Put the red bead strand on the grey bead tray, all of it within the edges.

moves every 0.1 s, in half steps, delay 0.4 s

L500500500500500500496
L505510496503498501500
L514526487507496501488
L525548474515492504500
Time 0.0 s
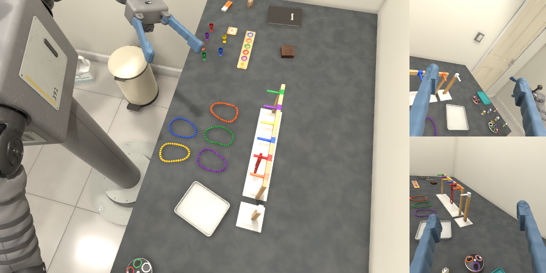C566 R465665217578507563561466428124e374697239 L480629359553507416425458449124e432656490

L535568463522488505478
L542584453529484504500
L548596448531482505488
L551604444534482506500
L553606445534480506486e559524402
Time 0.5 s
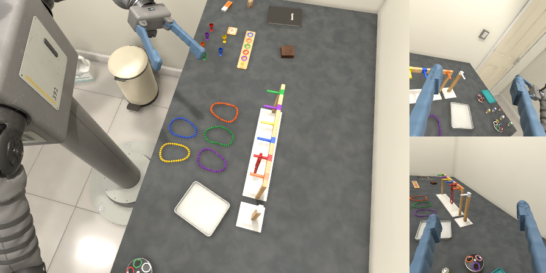C566 R465665217578507563561466428124e374697239 L483635356556512418427460445103e434657488

L553606445534480506500e555524398
L552604446534480506487e550522396
L551604444534482506500e544518394
L551604444534482506489e539516392
L553602445532482507500e532516391
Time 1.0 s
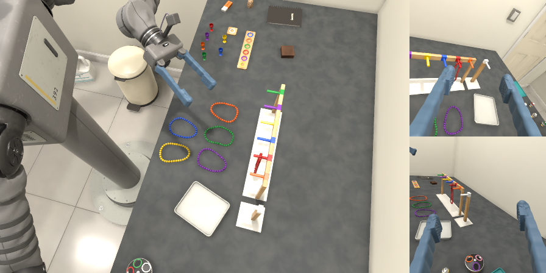C566 R465665217578507563561466428124e374697239 L494656345565532431437472428076e447661471

L558600445531482505496
L558592450527484505500
L559580456521488503500
L552562466514492502500
L541544475510496502500
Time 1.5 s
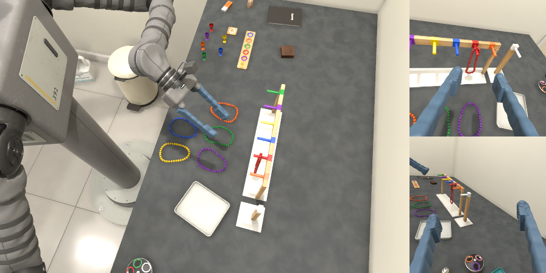C566 R465665217578507563561466428124e374697239 L505678333571550450448489415048e456666448

L528526484
hold
hold
hold
L504502498
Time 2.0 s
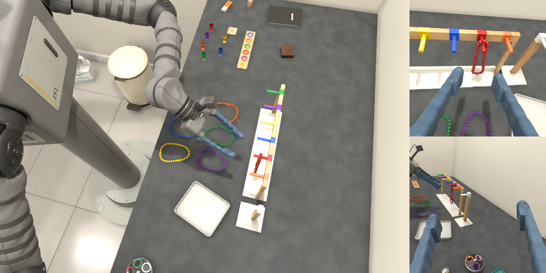C566 R465665217578507563561466428124e374697239 L516693324573557463455500411048e459667431

L514510491
L528522484
L541532475
L550538471
L554540469
L554538469
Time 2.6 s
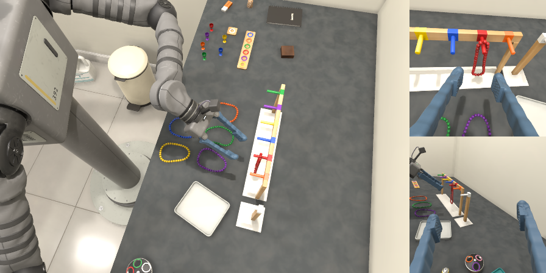C566 R465665217578507563561466428124e374697239 L518695323573558463455500411048e460667430

L547534473
L537526480
L521516488
hold
hold
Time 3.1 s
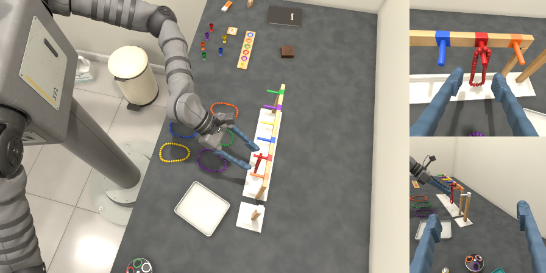C566 R465665217578507563561466428124e374697239 L529703317573558463455500411048e460667422

L500500500500500500460
L500500500500498500460
L500500500500498500460
hold
hold
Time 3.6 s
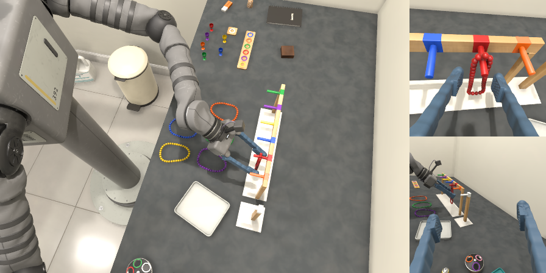C566 R465665217578507563561466428124e374697239 L533706315573558463455500411048e460667418

L500500500500500500463
hold
hold
hold
hold
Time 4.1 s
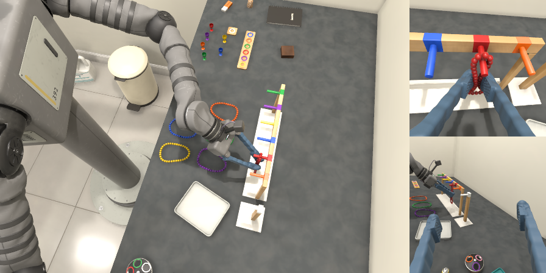C566 R465665217578507563561466428124e374697239 L533706315573558464455500410010e460667418

hold
hold
hold
L484494503
L467486509500502500500
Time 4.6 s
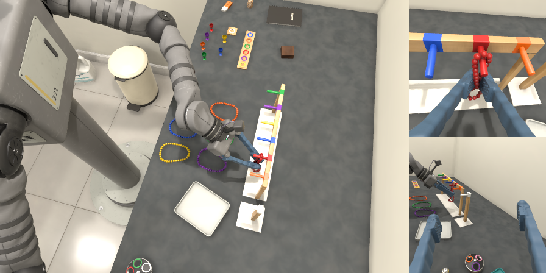C566 R465665217578507563561466428124e374697239 L533706315573558464455500411006e460667418

L447478515
L435472518
L428472517501502502500
L424474513501504502500
L422482500504510503500
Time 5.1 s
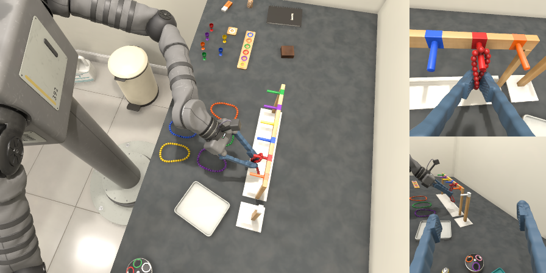C566 R465665217578507563561466428124e374697239 L530705315573557463455500411006e460668419

L418494482504516505500
L416512456506522508500
L417526434507530510500
L416536418508534512500
L418538413510536511500
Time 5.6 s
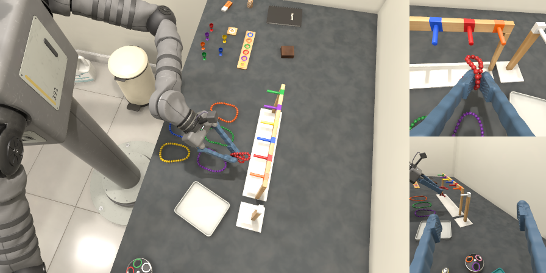C566 R465665217578507563561466428124e374697239 L514699318571558460451500413006e459670426

L425536419507534510500
L435532429506530508500
L450524447503524507500e497502466
L464518462505516506500
L478510477502510504500
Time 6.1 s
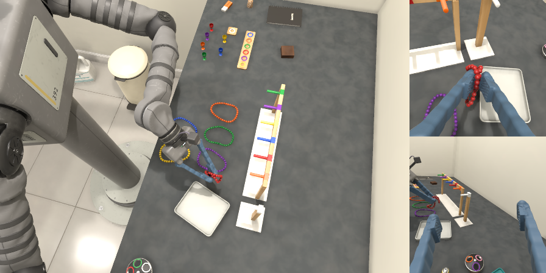C566 R465665217578507563561466428124e374697239 L496705303557565450433501426006e459669420

hold
hold
hold
hold
hold
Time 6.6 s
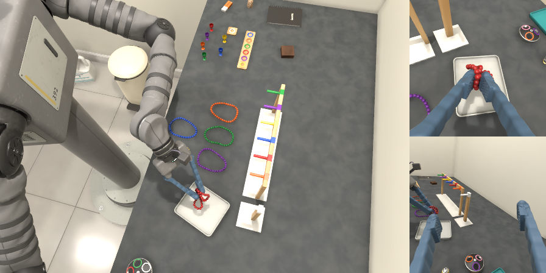C566 R465665217578507563561466428124e374697239 L487710293546569445423500436006e459669412

hold
L500520500504500503500
L500540500507500505500
L499556494511500508500
L497562486512500510500
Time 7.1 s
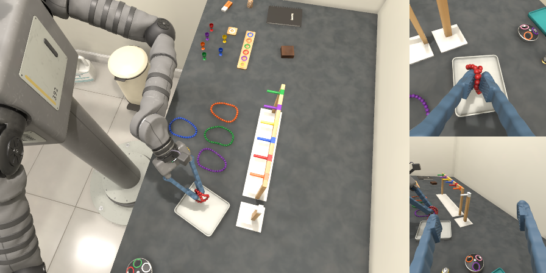C566 R465665217578507563561466428124e374697239 L487710293546569444423500436006e459669412

L498560477512500510500
L497556470512500510500
L498546472511500508500
L497538475508500507500
L498524483
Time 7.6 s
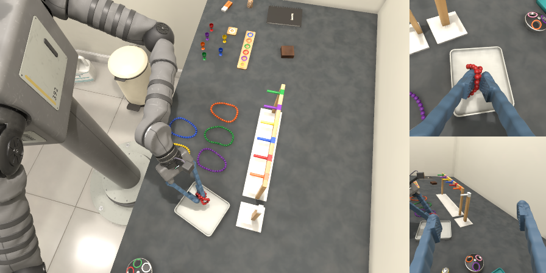C566 R465665217578507563561466428124e374697239 L487719291542575449423500436006e458670409

hold
hold
hold
hold
L500500500500500500540
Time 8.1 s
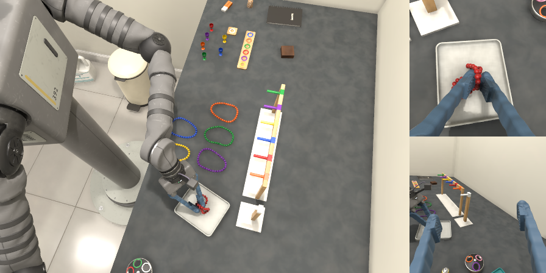C566 R465665217578507563561466428124e374697239 L486728286538580453423500436006e455671400

L500500500502500499540
L500500500502500499540
L500498500500500500540
L501500502500500500536
hold
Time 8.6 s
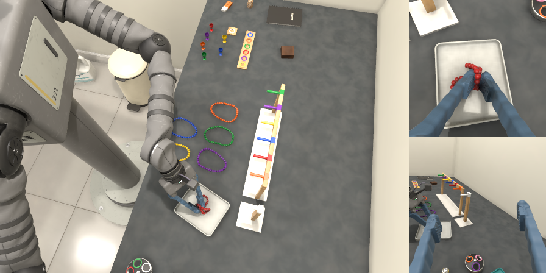C566 R465665217578507563561466428124e374697239 L486728286538580453423500436006e455671399

L500500500
hold
hold
hold
L499496503
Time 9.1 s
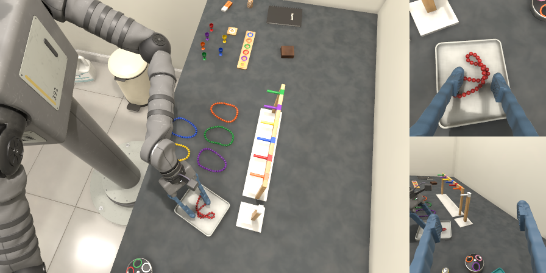C566 R465665217578507563561466428124e374697239 L486728286538580454423500436048e455671399

L490482512
L481464525
L467440538
L457424550e520480550
L456416555
L456420552
L465434542
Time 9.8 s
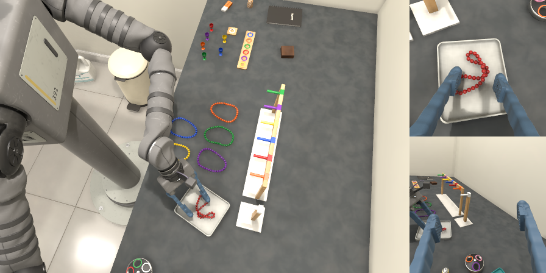C566 R465665217578507563561466428124e374697239 L485725288538580454423500436054e456670401

L475452530
L486474518
hold
hold
hold
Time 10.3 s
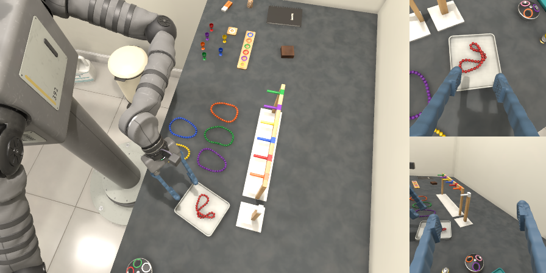C566 R465665217578507563561466428124e374697239 L476709298539580453423500436054e461664411

hold
hold
hold
hold
hold
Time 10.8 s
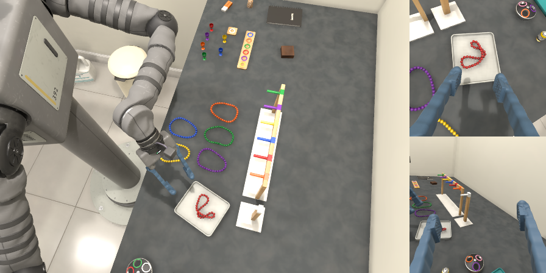C566 R465665217578507563561466428124e374697239 L474706300538580454423500436054e462662413

hold
hold
hold
hold
hold
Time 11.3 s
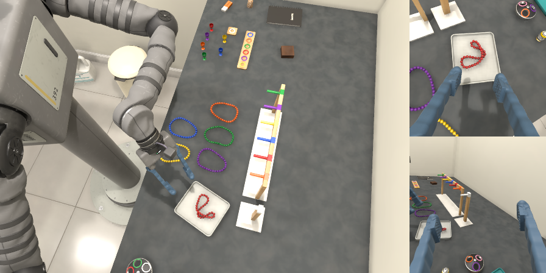C566 R465665217578507563561466428124e374697239 L474706300538580454423500436054e462662413

done
